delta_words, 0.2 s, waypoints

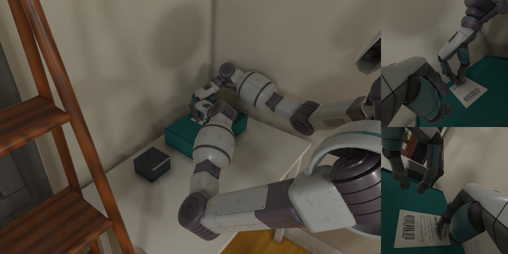R 28 890 1351, -24 97 -9, -89 -26 -36, 0, tips 18 57 150, 30 64 155, 5 64 154. L 45 855 1233, -14 93 35, 51 37 -77, 16, tips 21 -40 153, 29 -76 155, 6 -76 154. Base. Camera 999, -1 58 81, 100 1 0

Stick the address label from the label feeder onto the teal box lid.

R down 2 tipaway 0t505513495i499485494m501493497 L left 19 near 15 cw 4 tipleft 3 open 1t500500500i500500500m500500500 B500500500
